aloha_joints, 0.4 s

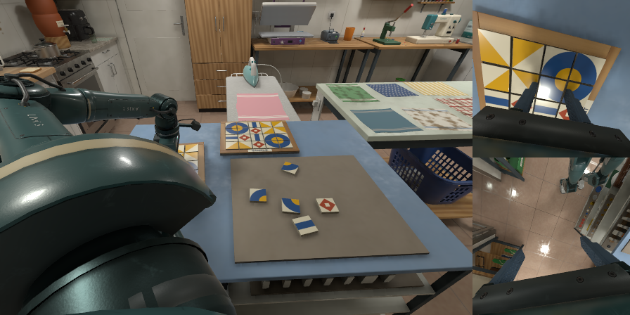R joints 13 115 13 116 -55 101 -150, 300 -375 1241, 0 0 -100, 0 100 0, 110. L joints 76 108 -97 90 -87 69 -47, 232 647 944, -1 3 -100, -47 -88 -2, 54. Torso joints 466. Base. Head 55 38. Camera 79 71 1407, 45 65 -61, 82 -57 0
[1.321, 1.883, -1.701, 1.565, -1.516, 1.204, -0.813, 0.49, 0.226, 2.016, 0.235, 2.029, -0.960, 1.765, -2.621, 1.00, 0.466, 0.000, 0.000, 0.000, 0.959, 0.662]

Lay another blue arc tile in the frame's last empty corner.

[1.320, 1.887, -1.627, 1.637, -1.538, 1.274, -0.747, 0.55, 0.225, 2.016, 0.235, 2.028, -0.960, 1.765, -2.622, 1.00, 0.466, 0.000, 0.000, 0.000, 0.958, 0.662]
